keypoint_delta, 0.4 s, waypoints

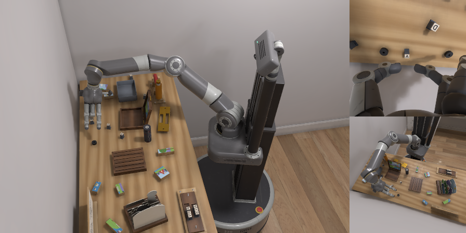R -441 1361 1382, -21 97 -13, 27 -7 -96, 29, tips 0 -27 158, 30 125 157, 0 25 160, -30 122 159. Base. Camera 1433, 1 71 71, 100 -1 0

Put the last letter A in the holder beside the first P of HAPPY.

R500505499499501506501500497t500500500i500500500m500500500r500504497 B500500500
